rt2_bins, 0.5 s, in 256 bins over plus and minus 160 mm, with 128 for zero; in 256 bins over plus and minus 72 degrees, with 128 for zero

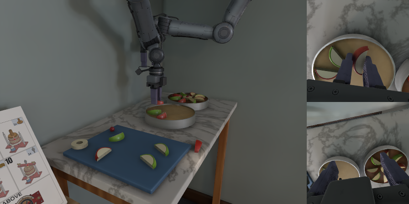R 497 -56 230, 0 0 -100, 0 -100 0, 94. L 376 85 81, 0 0 -100, -1 -100 0, 25. Base. Camera -70 886 351, 48 -83 -29, -87 -50 0

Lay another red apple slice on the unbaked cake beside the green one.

0 128 128 128 128 128 128 0 127 128 114 128 128 128 191 128 128 128
